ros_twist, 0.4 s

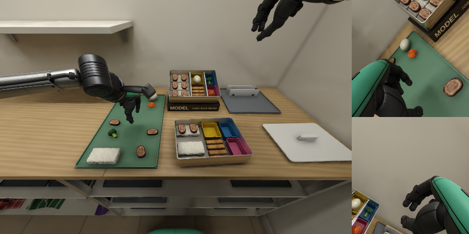R 526 -221 362, 57 0 -82, 82 0 57, 14, tips 15 32 124, 24 62 126, 7 62 125, -10 40 66, -21 40 59. L 488 153 108, 2 12 -99, -99 12 0, 27, tips 15 -18 124, 15 -77 125, 6 -43 74, -10 -40 66, -22 -39 60. Base. Head 0 34. Camera 152 -1 402, 74 -1 -67, -1 -100 0

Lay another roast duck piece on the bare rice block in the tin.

right_twist: {linear: {x: 0.000, y: 0.000, z: 0.000}, angular: {x: 0.00, y: 0.00, z: 0.00}}
right_gripper: {position: 0.015}
right_thumb: {thumb_x: 0.000, thumb_y: 0.000, thumb_z: 0.000}
right_index: {index_x: 0.000, index_y: 0.000, index_z: 0.000}
right_middle: {middle_x: 0.000, middle_y: 0.000, middle_z: 0.000}
right_ring: {ring_x: 0.000, ring_y: 0.000, ring_z: 0.000}
right_little: {little_x: 0.000, little_y: 0.000, little_z: 0.000}
left_twist: {linear: {x: 0.093, y: 0.217, z: -0.005}, angular: {x: 0.15, y: -0.03, z: -0.18}}
left_gripper: {position: 0.027}
left_thumb: {thumb_x: 0.000, thumb_y: 0.000, thumb_z: 0.000}
left_index: {index_x: 0.000, index_y: 0.000, index_z: 0.000}
left_middle: {middle_x: 0.000, middle_y: 0.000, middle_z: 0.000}
left_ring: {ring_x: 0.000, ring_y: 0.000, ring_z: 0.000}
left_little: {little_x: 0.000, little_y: 0.000, little_z: 0.000}
cmd_vel: {linear: {x: 0.000, y: 0.000}, angular: {z: 0.000}}
head: {pan: 0.00, tilt: 0.00}
